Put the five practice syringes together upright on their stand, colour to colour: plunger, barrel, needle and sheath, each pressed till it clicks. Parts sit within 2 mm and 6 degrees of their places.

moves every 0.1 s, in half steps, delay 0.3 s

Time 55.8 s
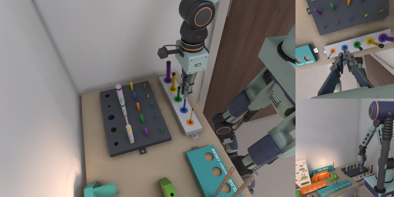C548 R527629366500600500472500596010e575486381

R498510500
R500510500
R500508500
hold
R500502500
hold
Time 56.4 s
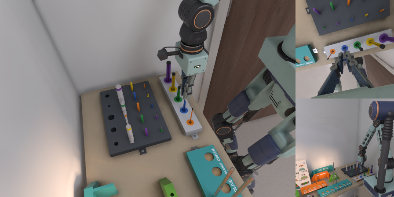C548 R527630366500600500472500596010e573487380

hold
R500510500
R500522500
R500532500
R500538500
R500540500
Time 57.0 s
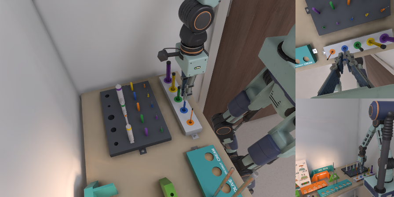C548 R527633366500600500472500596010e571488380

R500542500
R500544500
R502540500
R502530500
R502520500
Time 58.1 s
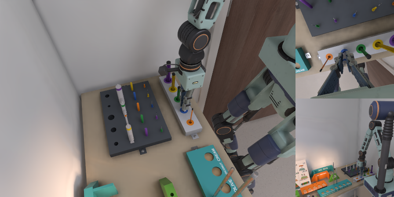C548 R527646366499600500472500596010e561495378

R500500500
R500498500
hold
hold
R500482500500500500507
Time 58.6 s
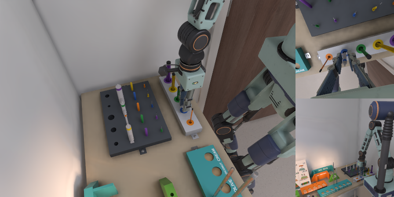C548 R527646366499600500472500596021e562495378

R500462500
R500440500
R500426500
R498428500
R492440500
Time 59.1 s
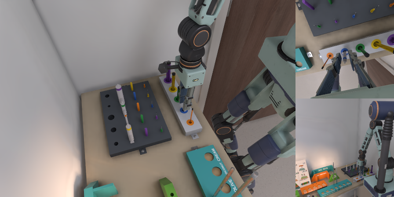C548 R527638366499600500472500596028e568491379

R468458501
R440474499
R418488497
R404494498e444534511
R400500498
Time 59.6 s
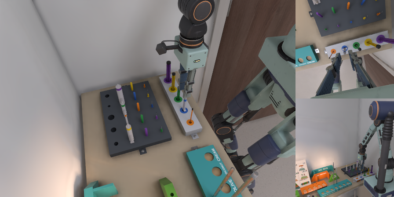C548 R522624366499600500472500596028e576486381

R398504498
R398508498
R400512500
R404516498
R412518498
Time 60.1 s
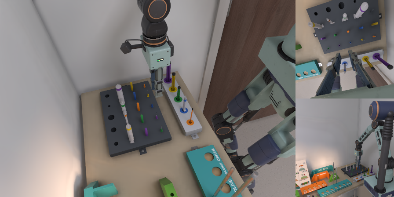C548 R493623366500600500473500596028e559497383

R426520497
R444522499
R466520499
R482516500
R494508500
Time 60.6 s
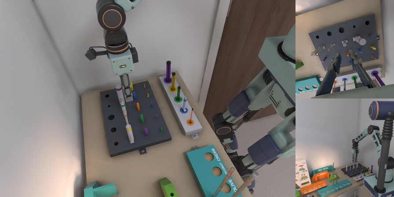C548 R472628366500600500472500596028e545512382

hold
hold
R500500500
R500506500
R500530500
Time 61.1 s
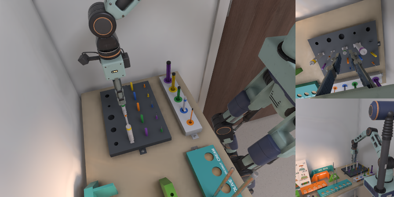C548 R470630366499600500472500596028e544515381

R500556500
R500574500
R500572500
R500550500
R500524500
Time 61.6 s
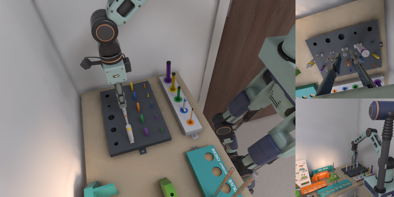C548 R469641366499600500473500596028e540520381

R502508500
hold
R500500500
R500500500500500500472
hold
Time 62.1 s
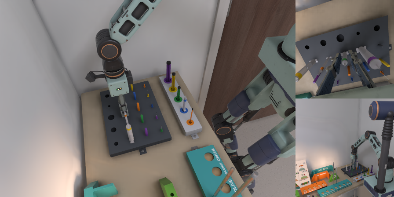C548 R470648366499600500472500596028e538524380

hold
hold
hold
hold
hold
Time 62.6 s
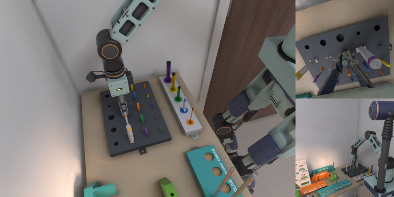C548 R470648366499600500472500596014e538524380

hold
R498484500
R498466500
R500450500
R506446502500502500500
R526448508500506500500
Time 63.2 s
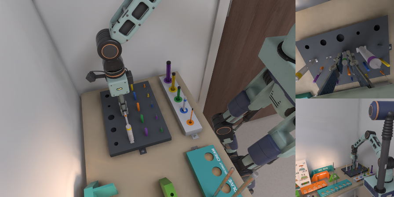C548 R470645366499600500472500596013e539522381

R550456515500512498500
R572462523500518498500
R586470526500520498500e556434517
R592474526500520498500
R592478526500520498500
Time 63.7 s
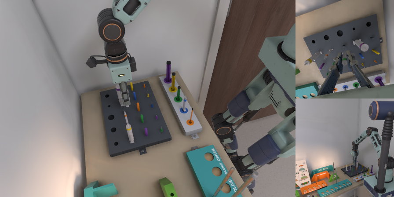C548 R479632369499600500481500598013e549508382

R592482526500520498500
R595486528500520498500
R592490526500520498500
R586494524500520498500
R570500521500516498500
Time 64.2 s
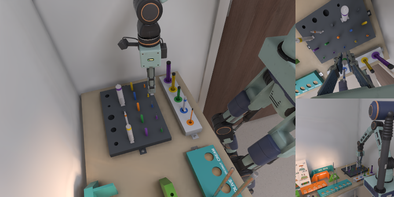C548 R502626375498600500498500600013e566492384

R554506517500512498500
R534512509500508498500
R518514504
hold
hold
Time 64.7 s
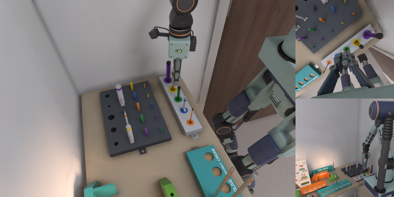C548 R522627381499600500513500599013e575486384

R498500500500502500500
hold
hold
R500504502
R500510502500496500500
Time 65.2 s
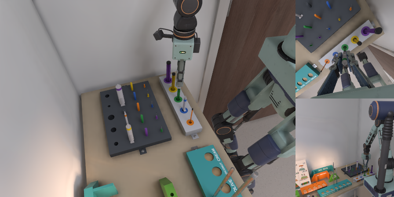C548 R523628381499600500515500599013e575487384

R500512500500484500500
R500508500500470500500
R502506500500464500500
R500504500500462500500
R500500500500464500500
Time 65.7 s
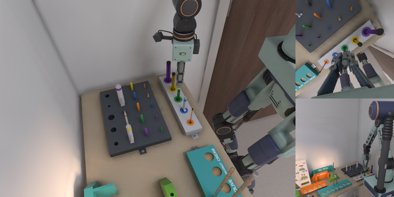C548 R523629381499600500506500600013e573487386

R500498500500466500500
R500500500500478500500
hold
R500500500
hold
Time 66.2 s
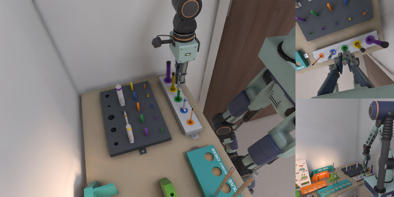C548 R523630381499600500473500596013e573488388

R500502500
R500510500
R500522500
R500532500
R500538500
R500542500
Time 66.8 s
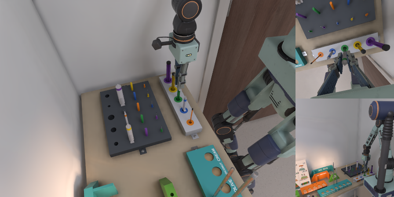C548 R523633381499600500472500596013e571489388

R502544500
R502546500
R502544500
R502532500
R502524500
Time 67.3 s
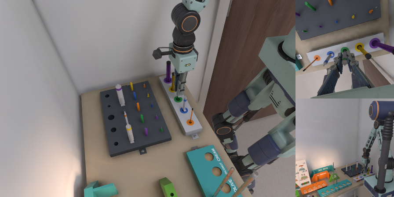C548 R523642381499600500472500596013e563495388

hold
hold
R502510500
R502502500500500498511
hold
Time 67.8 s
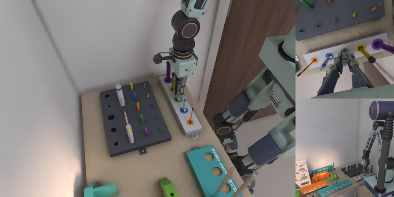C548 R523645381499600500472500596013e561496387

R500500500
hold
hold
hold
R500482500500500502503
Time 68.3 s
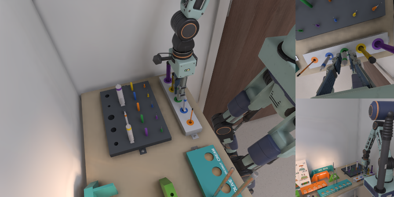C548 R523645381500600500472500596024e561496388

R500462500
R500440500
R498426500
R498428500
R494442496
R474458484
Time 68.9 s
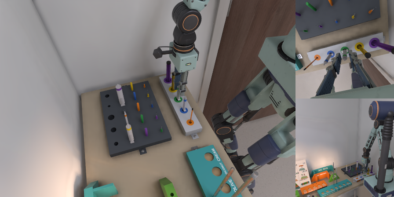C548 R523635381499600500472500596027e571489388

R449470469
R429482457500500498500
R417490452e450530493
R413498448
R413502448
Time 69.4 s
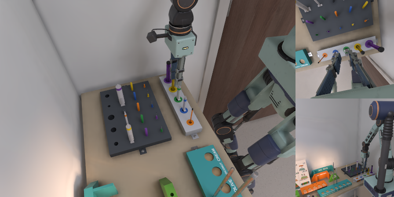C548 R516622376499600500472500596027e573488385

R413504448
R415508448
R417512450
R423514453
R437518463
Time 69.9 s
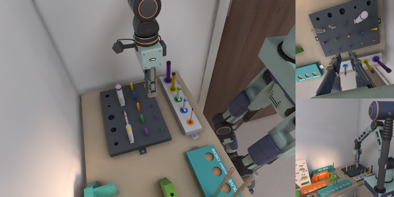C548 R492621362500600500472500596027e557499381

R451520471
R470518483
R486516490
R496510498
hold
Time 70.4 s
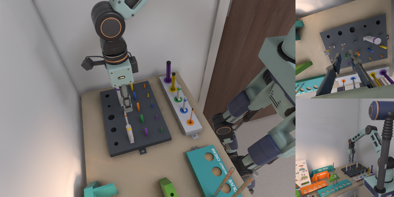C548 R475626352500600500472500596027e546511375

hold
hold
R500528498
R500558498
R502576500
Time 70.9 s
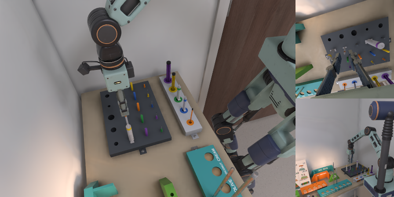C548 R474628351499600500472500596027e546512375

R500574500500502500492
R500552500
R500524500
R500506500
R500502500
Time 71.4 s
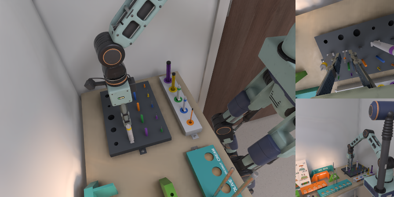C548 R474645351500600500473500596020e540521374

R500500500500498500481
hold
hold
hold
hold
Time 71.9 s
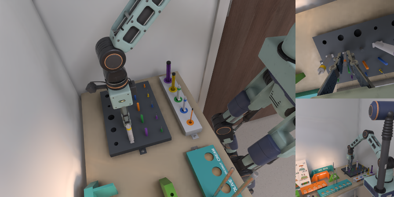C548 R474645351499600500472500596006e540521374

hold
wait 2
R500482500
R500462500
R500442500
R504436500
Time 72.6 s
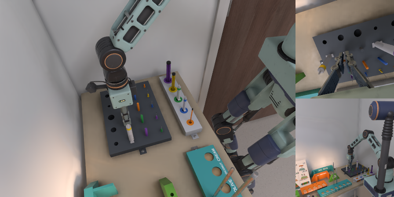C548 R474645351500600500472500596006e540521374

R520442502
R542454501
R568460503e548440511
R590464502e558434511
R602470502e564434507
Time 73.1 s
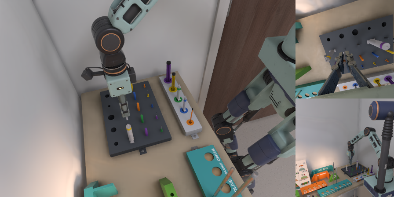C548 R478629351499600500472500596006e548509375

R604476502e566440503
R604482502e566448503
R604484502
R602488502
R598494502
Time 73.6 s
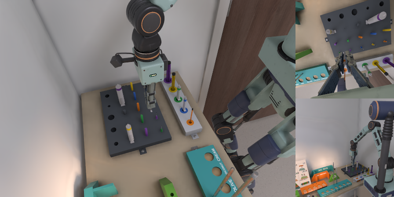C548 R502622352498600500472500596006e566492376

R582500503
R564506501
R540512499
R520514500
hold
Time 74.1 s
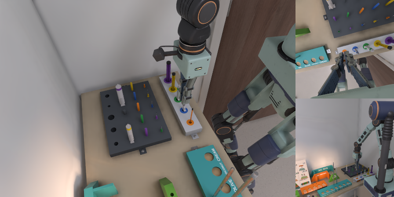C548 R529620352499600500472500596006e581483376

hold
R500500500
hold
hold
R500506500
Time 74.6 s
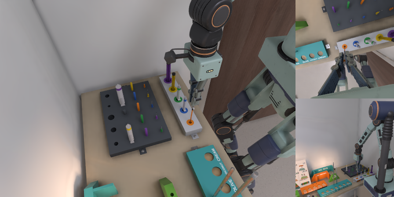C548 R531622352499600500472500596006e581483375

R500510500
R500510500
R500508500
R500506500
hold
R500500500
hold
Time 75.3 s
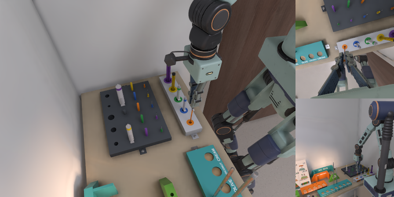C548 R531624352500600500472500596006e579484375

R500502500
R500512500
R500524500
R500536500
R500544500
R500550500
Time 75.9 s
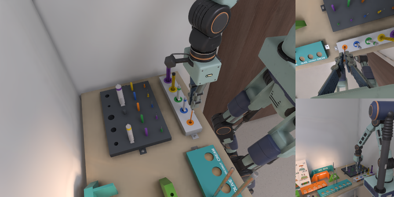C548 R531628352500600500472500596006e577485375

R502550500
R502548500
R502546500
R502536500
R502524500
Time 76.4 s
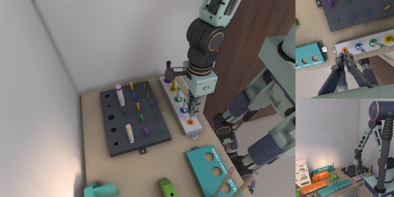C548 R531639352499600500472500596006e567491372

hold
hold
R502510500
R500502500500502500511
hold
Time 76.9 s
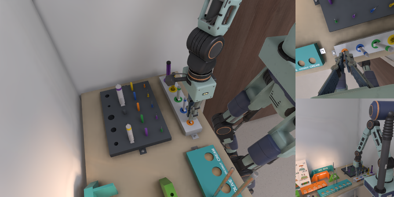C548 R531643352499600500472500596006e564493370

hold
R500498500
hold
hold
hold
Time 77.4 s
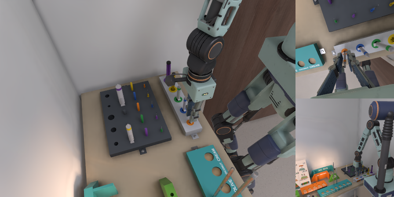C548 R531643352499600500473500596017e565493370

R500480500500500500511
R500456500
R500434500
R498420500
R494426498
R484442494
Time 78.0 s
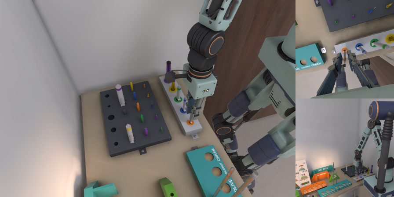C548 R531636352499600500473500596028e572488373

R452460487
R422476477
R403488472e440532499
R397496470
R395502470500500500500
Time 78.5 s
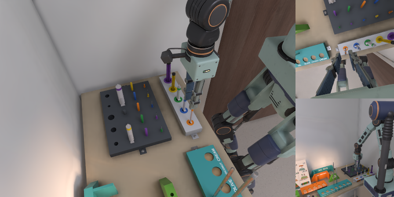C548 R524620350499600500473500596028e577485375

R395506470
R395512470
R401516472
R416518476
R436520481
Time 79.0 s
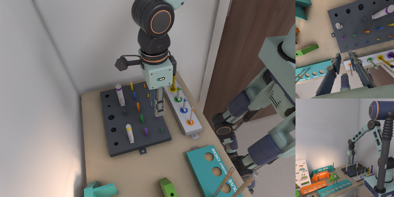C548 R493620341500600500473500596028e558499372

R460520489
R480518494
R492510498
hold
hold
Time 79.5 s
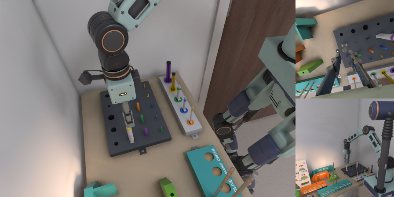C548 R478625337500600500473500596028e547511368

hold
R500528500
R500558500
R500576498
R500572498
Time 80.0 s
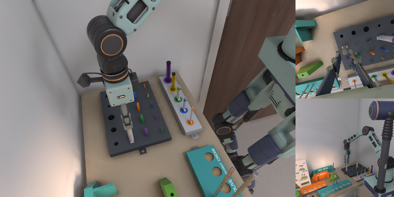C548 R478626337499600500473500596028e546512368

R500550500
R500526502
hold
hold
R500500500
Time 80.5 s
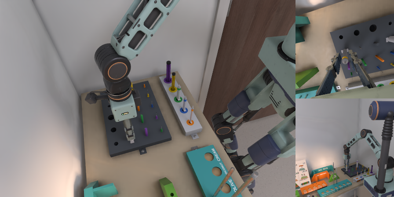C548 R478643337499600500473500596028e541520366

R500500500500500500472
hold
hold
R500500500
hold
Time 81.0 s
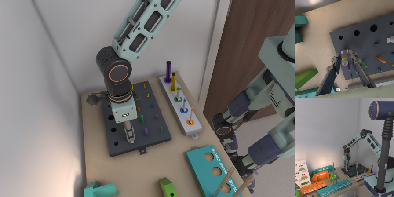C548 R478643337499600500473500596020e541520366

hold
hold
hold
R500480500
R500460500
R500442500
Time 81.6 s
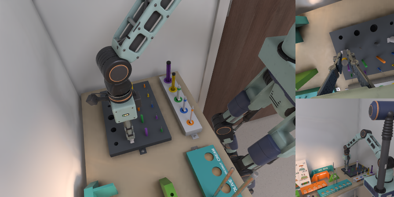C548 R478643337499600500473500596016e541520366

R502436504
R512442520500504500500
R527452538500508500500e531456529
R543462559500512498500
R553466577500516498500
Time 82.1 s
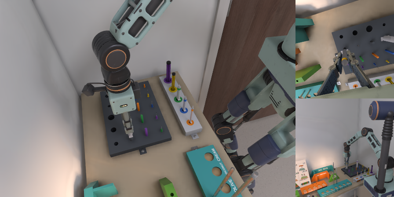C548 R479629338499600500474500597016e547511368

R558472585500516498500
R560476587502516498500
R560478587502518498500
R562480587500518498500
R562484587500518498500
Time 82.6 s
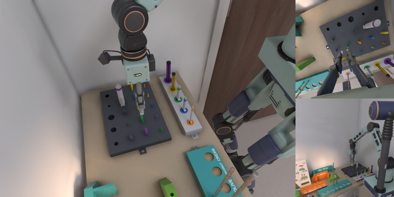C548 R491621356499600500486500599016e560496379

R560486587500518500500
R560490585500518500500
R557494581502516498500
R547500569502514498500
R537504555502512498500
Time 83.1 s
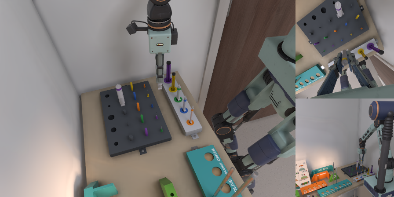C548 R510616382498600500505500600016e576486387

R525510536500508498500
R514512518
hold
R500502502
hold
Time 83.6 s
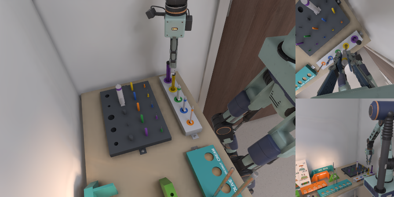C548 R519617395499600500514500599016e581484390

hold
R500506500
R500510500500498500500
R500510500500486500500
R500508500500470500500
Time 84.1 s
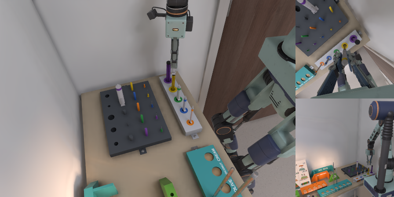C548 R519618396500600500514500599016e580485390

R500506500500464502500
R500502500500464502500
R500500500500464500500
R500500500500466500500
R500500500500478500500
